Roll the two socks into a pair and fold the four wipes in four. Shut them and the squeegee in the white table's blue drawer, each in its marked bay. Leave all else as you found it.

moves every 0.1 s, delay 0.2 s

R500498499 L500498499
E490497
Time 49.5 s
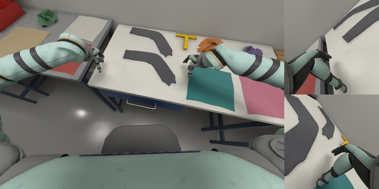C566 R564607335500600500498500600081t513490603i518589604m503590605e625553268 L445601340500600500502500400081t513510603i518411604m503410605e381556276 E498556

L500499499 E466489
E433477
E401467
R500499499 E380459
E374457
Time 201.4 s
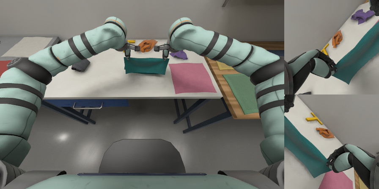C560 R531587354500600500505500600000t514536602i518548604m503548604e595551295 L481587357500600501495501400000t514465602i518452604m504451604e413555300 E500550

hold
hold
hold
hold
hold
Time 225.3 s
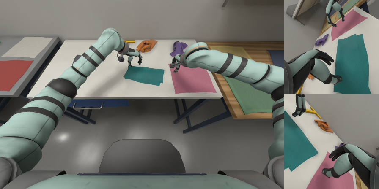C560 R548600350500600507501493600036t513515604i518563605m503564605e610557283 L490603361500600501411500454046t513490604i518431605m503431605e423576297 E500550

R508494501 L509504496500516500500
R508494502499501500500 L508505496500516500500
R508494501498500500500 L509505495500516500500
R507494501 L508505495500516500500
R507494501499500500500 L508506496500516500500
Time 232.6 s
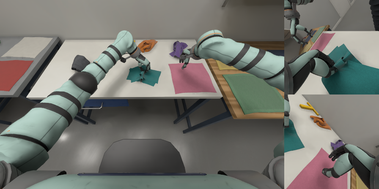C560 R557595352500600501501499600036t513515604i518563605m503564605e614552280 L503612356500600501402500521000t514465603i518453604m504452605e444571301 E500550

L497480496500497500500
L497478495500497500500
L497477494500498499500
L496476494500498499500
L496474493500497500500
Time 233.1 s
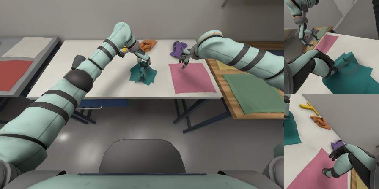C560 R557595352500600500501500600036t513515604i518563605m503564605e614552280 L502602355499600500401499516000t514465603i518453605m504452605e440569302 E500550

L495473493500497500500
L495472492500497500500
L495473492
L496478494500499500500
L497485496500499500500
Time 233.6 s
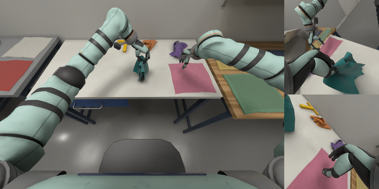C560 R557595352500600500501500600036t513515604i518563605m503564605e614552280 L500588352500600501401500511000t514465603i518453605m504452605e434566303 E500550

L498492497
hold
hold
hold
hold
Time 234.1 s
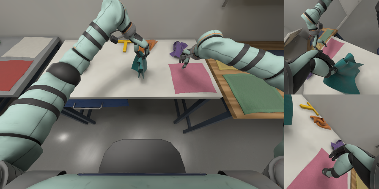C560 R557595352500600500501500600036t513515604i518563605m503564605e614552280 L499581350500600501400499510000t514465603i518453605m504452605e432563303 E500550

hold
L499499499
hold
hold
hold
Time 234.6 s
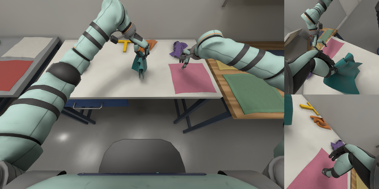C560 R557595352500600500501500600036t513515604i518563605m503564605e614552280 L499582350500600501400500510000t514465603i518453605m504452605e432563303 E500550

hold
hold
hold
hold
hold
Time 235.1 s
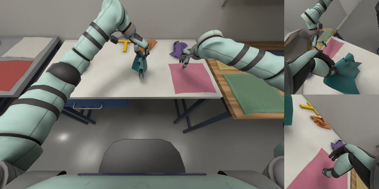C560 R557595352500600500501500600036t513515604i518563605m503564605e614552280 L499582350500600501400500510000t514465603i518453605m504452605e432563303 E500550

hold
hold
hold
hold
L489497497500499500500
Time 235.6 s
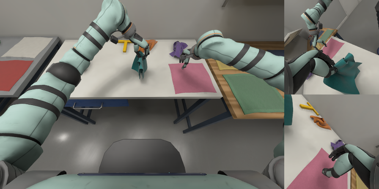C560 R557595352500600500501500600036t513515604i518563605m503564605e614552280 L499582350500600501400500510000t514465603i518453605m504452605e432563303 E500550

L478496495500498501500
L468495494500498501500
L461494493500498502500
L459495493500498502500
L461496493499498502500
